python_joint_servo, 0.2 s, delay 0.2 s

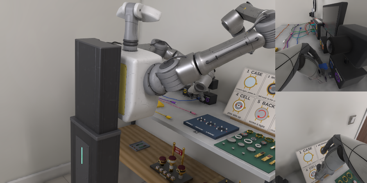R joints 120 73 -90 106 -102 72 -62, 645 -178 396, 41 42 -81, 71 -70 0, 22, tips 15 24 122, 17 77 124, 7 47 80, -11 44 71. L joints 87 29 -92 77 -127 97 -8, 719 118 30, 56 2 -83, 3 -100 0, 6, tips 17 -36 122, 19 -66 124, 7 -49 67, -11 -47 60. Torso joints 636. Base. Camera -719 -1003 655, 60 73 -32, 78 -62 6
right.servo_j([2.090, 1.275, -1.575, 1.845, -1.774, 1.264, -1.083])
right.gripper.move(0.022)
right.move_thumb(0.015, 0.024, 0.122)
right.move_index(0.017, 0.077, 0.124)
right.move_middle(0.007, 0.047, 0.080)
right.move_ring(-0.011, 0.044, 0.071)
left.servo_j([1.519, 0.502, -1.609, 1.340, -2.208, 1.697, -0.142])
left.gripper.move(0.006)
left.move_thumb(0.017, -0.036, 0.122)
left.move_index(0.019, -0.066, 0.124)
left.move_middle(0.007, -0.049, 0.067)
left.move_ring(-0.011, -0.047, 0.060)
torso.move(0.636)
base.move(0.000, 0.000, 0.000)

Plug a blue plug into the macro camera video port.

right.move_thumb(0.015, 0.023, 0.122)
right.move_middle(0.006, 0.047, 0.079)
left.servo_j([1.521, 0.493, -1.604, 1.312, -2.195, 1.697, -0.169])
left.gripper.move(0.000)
left.move_thumb(0.018, -0.053, 0.116)
left.move_index(0.022, -0.050, 0.116)
left.move_ring(-0.011, -0.046, 0.060)
